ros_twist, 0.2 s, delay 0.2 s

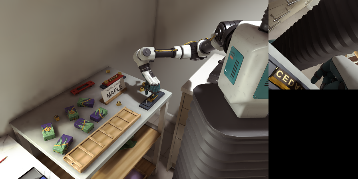R 276 -360 924, 15 19 -97, -76 65 0, 20, tips 15 22 124, 15 71 125, 6 43 74, -10 40 65, -22 39 59. Base. Camera 463 621 1654, -8 -81 -58, -100 7 4

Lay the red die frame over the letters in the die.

twist: {linear: {x: 0.001, y: 0.002, z: 0.004}, angular: {x: 0.00, y: 0.00, z: 0.00}}
gripper: {position: 0.021}
thumb: {thumb_x: 0.000, thumb_y: -0.005, thumb_z: 0.000}
index: {index_x: -0.002, index_y: 0.011, index_z: 0.004}
middle: {middle_x: 0.000, middle_y: 0.000, middle_z: 0.005}
ring: {ring_x: 0.000, ring_y: 0.000, ring_z: 0.000}
little: {little_x: 0.000, little_y: 0.000, little_z: 0.000}
cmd_vel: {linear: {x: 0.000, y: 0.000}, angular: {z: 0.00}}
